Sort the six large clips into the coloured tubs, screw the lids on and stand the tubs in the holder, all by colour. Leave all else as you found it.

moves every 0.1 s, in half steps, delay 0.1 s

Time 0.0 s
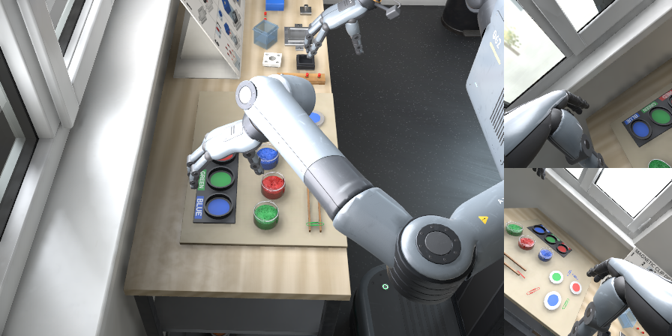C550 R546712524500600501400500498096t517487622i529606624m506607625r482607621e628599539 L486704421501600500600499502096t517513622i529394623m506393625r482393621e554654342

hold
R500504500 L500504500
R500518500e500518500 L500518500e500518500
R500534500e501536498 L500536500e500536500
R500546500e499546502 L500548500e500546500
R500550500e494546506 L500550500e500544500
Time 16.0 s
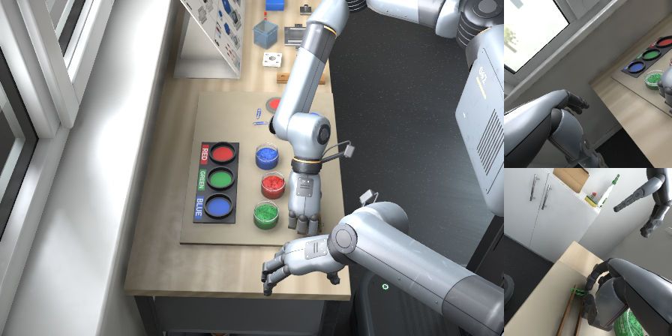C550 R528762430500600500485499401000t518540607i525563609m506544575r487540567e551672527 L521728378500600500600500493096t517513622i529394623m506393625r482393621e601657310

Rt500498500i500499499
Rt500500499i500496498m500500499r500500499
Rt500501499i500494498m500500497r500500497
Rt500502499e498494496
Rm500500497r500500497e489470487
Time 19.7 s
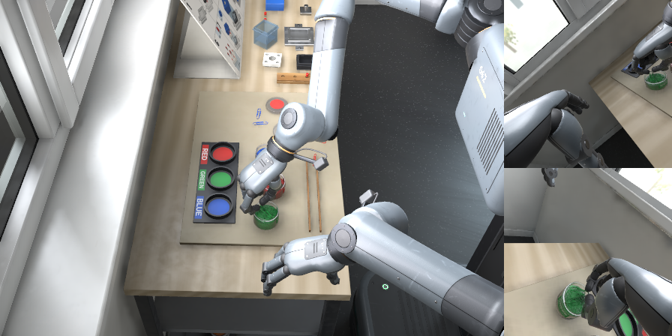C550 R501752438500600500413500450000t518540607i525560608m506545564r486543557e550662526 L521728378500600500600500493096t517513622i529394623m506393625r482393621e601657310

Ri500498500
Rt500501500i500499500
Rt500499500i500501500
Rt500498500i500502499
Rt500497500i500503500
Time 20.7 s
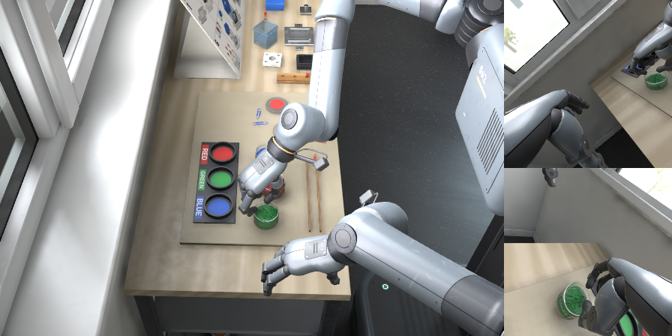C550 R501752438500600500413500451010t517528608i526566609m506544571r487541563e550662526 L521728378500600500600500493096t517513622i529394623m506393625r482393621e601657310

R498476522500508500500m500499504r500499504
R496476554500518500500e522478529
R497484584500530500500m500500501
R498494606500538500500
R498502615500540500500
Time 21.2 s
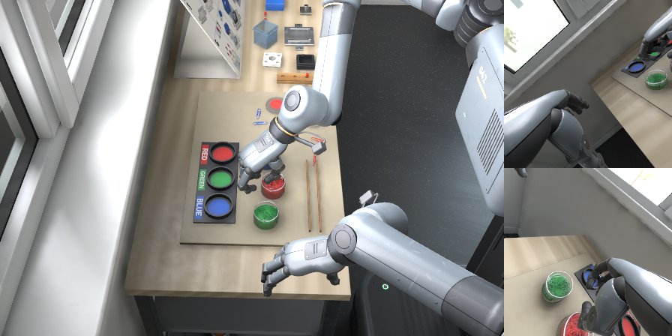C550 R501748455500600500405500470010t517527608i526565609m506544575r487540567e558659536 L521728378500600500600500493096t517513622i529394623m506393625r482393621e601657310

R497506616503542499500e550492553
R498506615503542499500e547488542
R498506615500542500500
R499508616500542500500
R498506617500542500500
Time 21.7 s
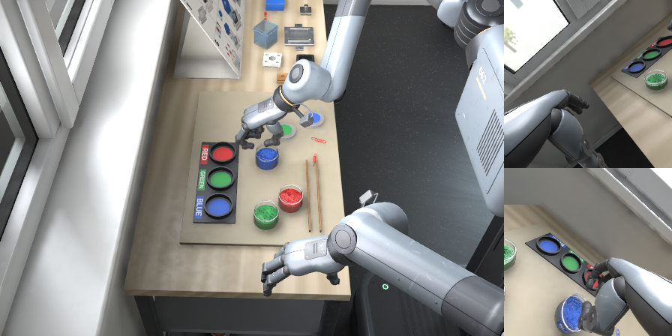C550 R501749486500600500400500509010t517527608i526565609m506544575r487541567e573658549 L521728378500600500600500493096t517513622i529394623m506393625r482393621e601657310

R497506616501542498500e543492525
R497508616503542499500e537490520
R497512612502540501500e534494518
R498526601500536500500
R498538582500530500500
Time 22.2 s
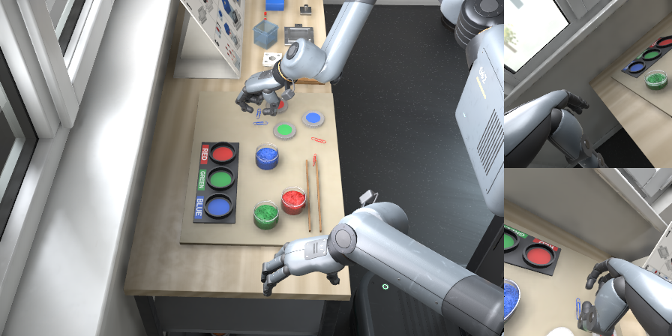C550 R501753517500600500411500545010t517527608i526565609m506544575r487541567e583657554 L521728378500600500600500493096t517513622i529394623m506393625r482393621e601657310

R498540547500516500500
R499534518502506501500
R499520502
hold
hold
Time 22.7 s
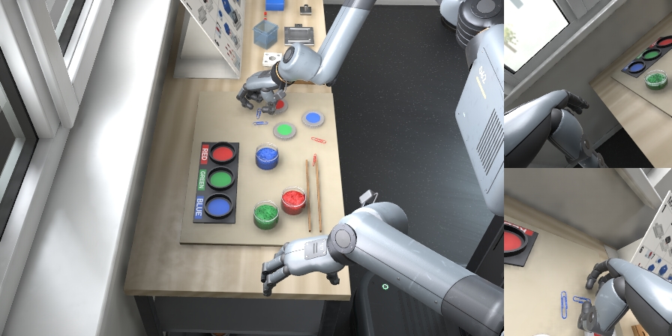C550 R500760523499600500415499552010t517527608i526565609m506544575r487541567e582660554 L521728378500600500600500493096t517513622i529394623m506393625r482393621e601657310

hold
R500502500
R501512498499500497500
R502520497
R501520498
R502514501
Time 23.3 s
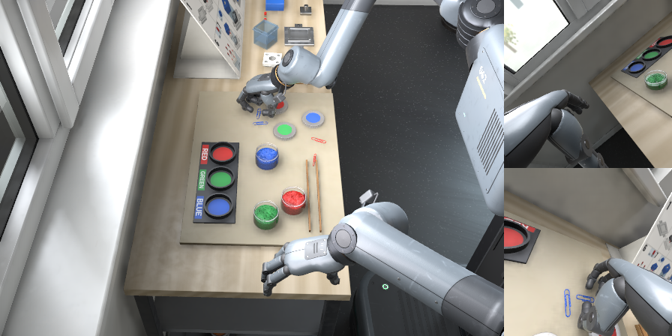C550 R501763523500600500415500552011t517527608i526565609m506544575r487541567e580661554 L521728378500600500600500493096t517513622i529394623m506393625r482393621e601657310

R502510501
R502508501
R502504501
hold
hold
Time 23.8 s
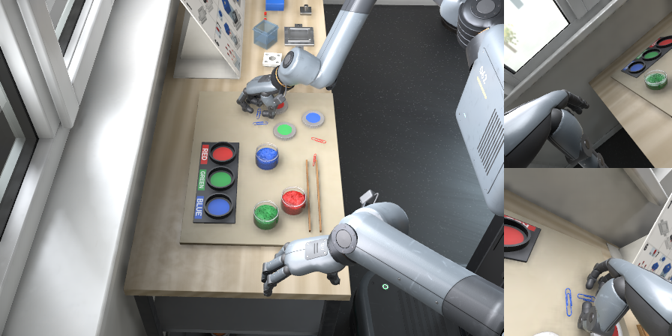C550 R501763523500600500415500552010t517527607i526565609m506544575r487541567e581662554 L521728378500600500600500493096t517513622i529394623m506393625r482393621e601657310

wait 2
Rt500505500i500495500
hold
Rt500504500
Ri500495500
hold
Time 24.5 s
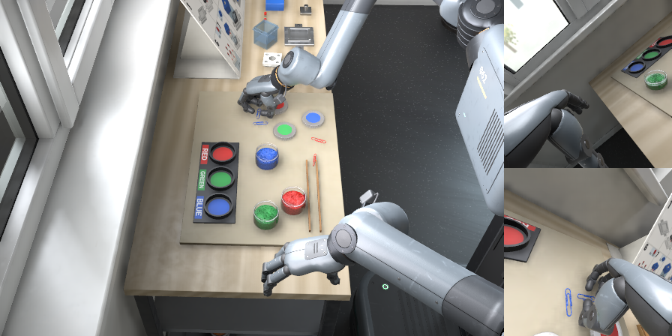C550 R501763523500600500415500552004t517531607i525560609m506544575r487541567e580662554 L521728378500600500600500493096t517513622i529394623m506393625r482393621e601657310

Rt500502500i500495500
Rt500503500i500495500
Rt500503500i500495500
Rt500504500i500495500
Rt500504500i500496500
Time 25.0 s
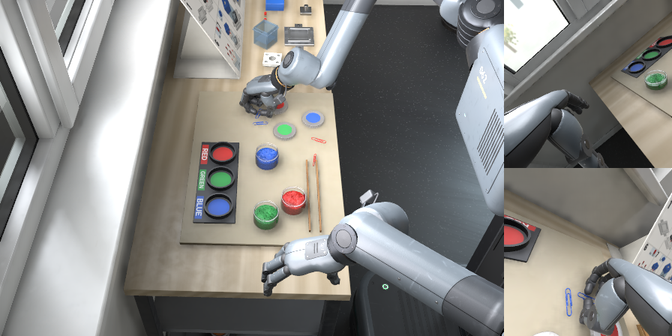C550 R501763523500600500415500552000t517533608i525554609m506544575r487541567e580662554 L521728378500600500600500493096t517513622i529394623m506393625r482393621e601657310

Rt500501499i500499499
Rt501503498i500497497m500500498r500500498
R502502501t501504498i500496497m500500497r500500497
R500496500m500500497
R500484500m500500497r500500497
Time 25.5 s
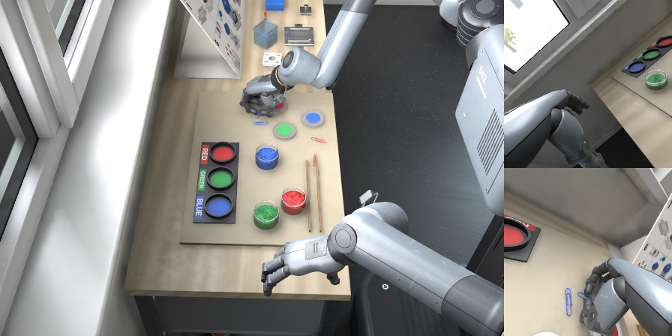C550 R501763523501600500415500552000t517533607i525554609m506544572r487541564e581661554 L521728378500600500600500493096t517513622i529394623m506393625r482393621e601657310

R501470498t501505498i500495498m500500497r500500497
R502460485500492500500
R504452461500478500500m500500497r500500497
R507452432500460500500
R511466407500446500500m500500497r500501497
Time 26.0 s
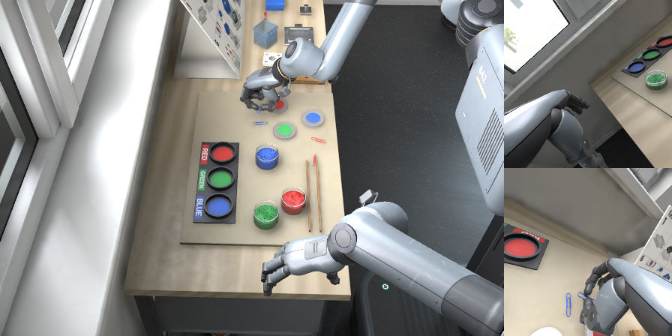C550 R502752515500600500407500538000t517533608i525554609m506544568r487541560e584657555 L521728378500600500600500493096t517513622i529394623m506393625r482393621e601657310

R512480393500438500500
R512488389498436499500m500500497r500501498e476494486
R512492393497438501500e471494483
R510498404499444502500
R510506424500454500500m500501499r500501499
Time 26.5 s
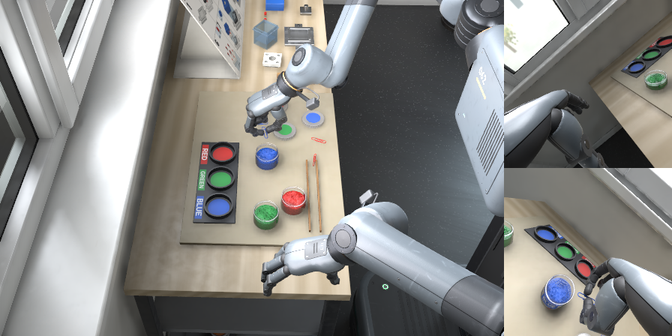C550 R504749486500600500402500482000t517533608i525554609m506544564r487542557e578657552 L521728378500600500600500493096t517513622i529394623m506393625r482393621e601657310

R505516452498472499500
R502518478498486499500
R501510494
hold
hold
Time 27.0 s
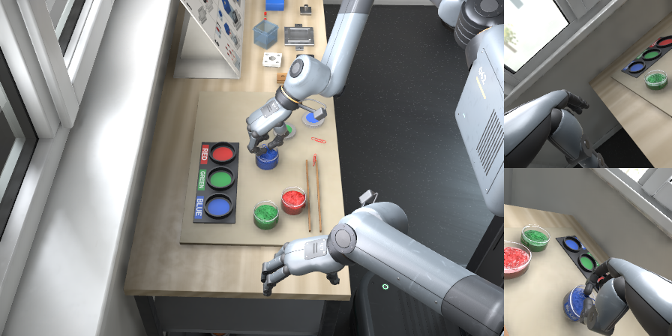C550 R505752479500600500405501468000t517533608i525554609m506545563r486543556e574658550 L521728378500600500600500493096t517513622i529394623m506393625r482393621e601657310

hold
Rt500503499i500497498
Rt500501500i500499500
Rt500499500i500501500
Rt500498500i500502500
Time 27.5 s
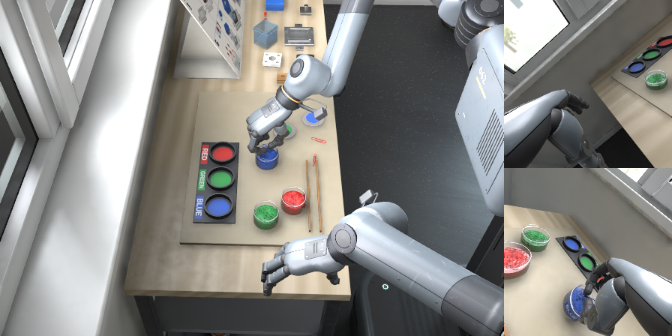C550 R505752480500600500405500468000t517533608i525554609m506545563r486543556e575658550 L521728378500600500600500493096t517513622i529394623m506393625r482393621e601657310

Rt500497500i500503500
Rt500493500i501510500m500499505r500499504
Rt500494501i501510500m500498507r500497506
Rt500497500m500499507r500497507
Rm500500506r500499506
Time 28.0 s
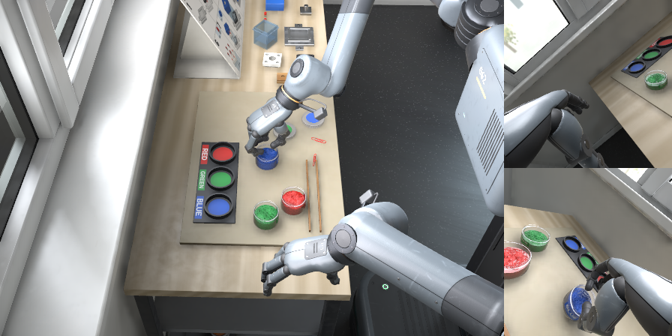C550 R505752480500600500405500468011t517526608i526564609m506543570r487540562e575658550 L521728378500600500600500493096t517513622i529394623m506393625r482393621e601657310

Rm500501504
Rt500501500m500501503r500501502
Rr500500501e510520511
Rr500500501e518538517
R500500500e517544515
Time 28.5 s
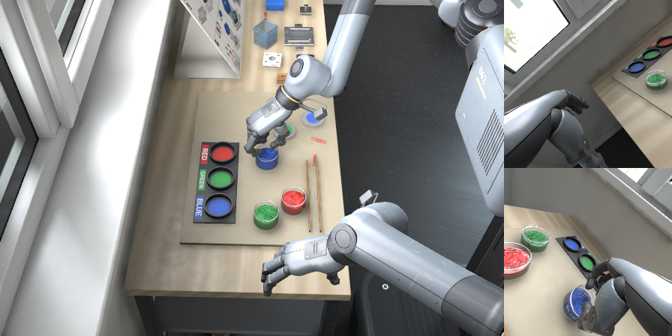C550 R505752479501600500405501468011t517527608i526565609m506544575r487540566e576662552 L521728378500600500600500493096t517513622i529394623m506393625r482393621e601657310

Re517542515
Re516544512
Re519544511 Le500498500
Re520546509
Re519548507
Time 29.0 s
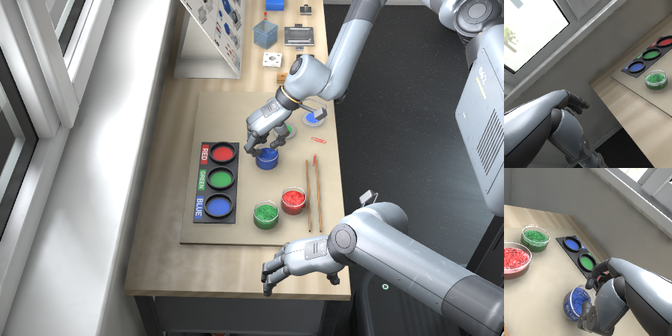C550 R505752479501600500405501468010t517528608i526565609m506544575r487540567e581674555 L521728378500600500600500493096t517513622i529394623m506393625r482393621e601656310

Re520550505
R500500500499500502500e521550503
Re522558499
Re524560498
Re523562493
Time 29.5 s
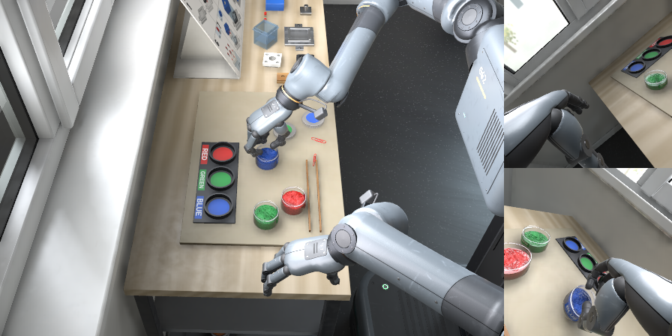C550 R505752479500600500405500468010t517528608i526565609m506544575r487540567e587689555 L521728378500600500600500493096t517513622i529394623m506393625r482393621e601657310

Re524570486
Re527576481
R500500500e527578474
R499498502e526578467
R499492506500496500500e520550477
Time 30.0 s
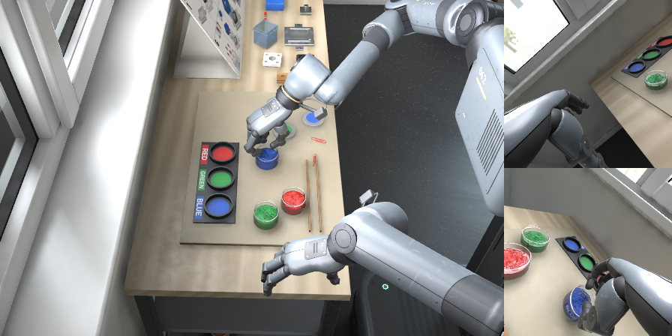C550 R505752479500600500405500468010t517528608i526565609m506544575r487540567e594709549 L521728378500600500600500493096t517513622i529394623m506393625r482393621e601657310

R498482511500490500500
R495484527502470501500
R493492552502448501500
R493502568500434500500
R490506576500426500500
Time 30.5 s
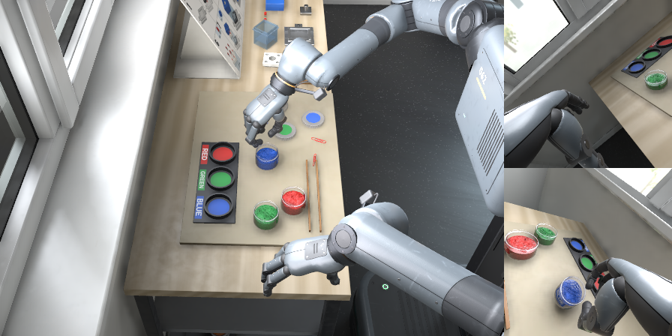C550 R504750490501600501422501437010t517528608i526565609m506544575r487540567e596699555 L521728378500600500600500493096t517513622i529394623m506393625r482393621e601657310

R487508578499424502500e483464509
R488512576499422502500e472494493
R490520568498426499500
R491528562498432499500
R495534544500452500500
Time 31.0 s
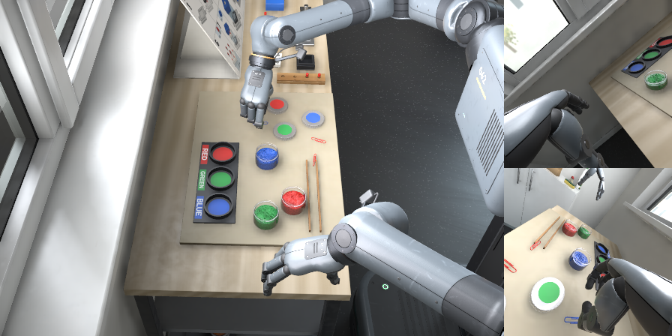C550 R501755509500600500479500402010t517528608i526565609m506544575r487540567e589697553 L521728378500600500600500493096t517513622i529394623m506393625r482393621e601657310

R497534521500476500500e483522481
R500522507502492501500e495518488
hold
hold
hold
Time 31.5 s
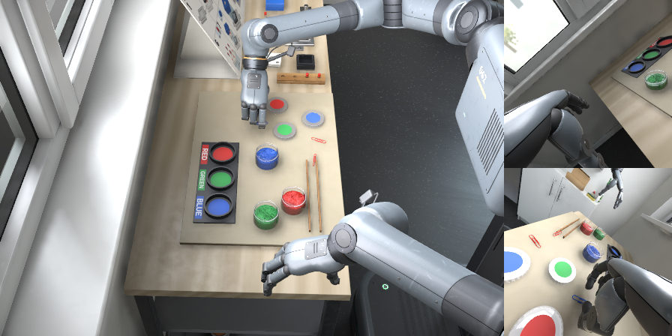C550 R501759512500600500490500400010t517528608i526565609m506544575r487540567e586700550 L521728378500600500600500493096t517513622i529394623m506393625r482393621e601656310

hold
R500508500500502500500
R499520502501506498500
R499524502
R499518502500502500500
R502510501
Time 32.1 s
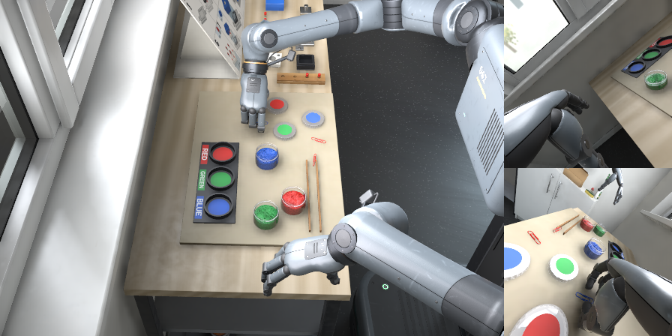C550 R501763512500600500487500401010t517528608i526565609m506544575r487540567e586702549 L521728378500600500600500493096t517513622i529394623m506393625r482393621e601656310

R502506501
hold
hold
R500504500
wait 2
Rt500503500i500496500
Rt500504500i499495500
hold
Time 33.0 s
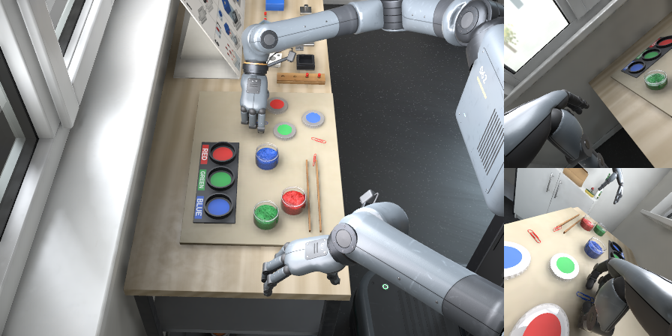C550 R501763512500600500487500401007t517529607i525563609m506544575r487540567e586702549 L521728378500600500600500493096t517513622i529394623m506393625r482393621e601656310

Rt500503500i499495500
Ri499495500
Ri499495500
Rt500502500i500495500
Rt500503500i500495500
